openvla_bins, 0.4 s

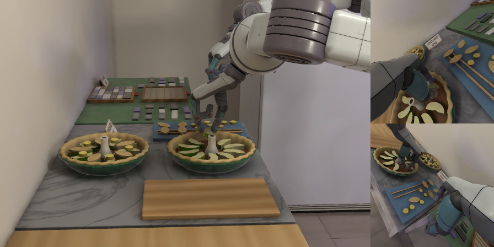R 131 -142 1653, 1 95 30, -84 17 -52, 24, tips 24 28 133, 25 89 135, 9 55 93. L 68 9 1412, 1 95 30, 100 1 -5, 4, tips 21 -42 153, 23 -78 155, 9 -55 84. Camera 513, 0 -95 -30

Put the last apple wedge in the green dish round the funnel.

128 128 128 128 128 128 52 128 128 128 128 128 128 128 128 128 129 138 132 128 128 128 0 128 128 128 128 128 128 128 128 128
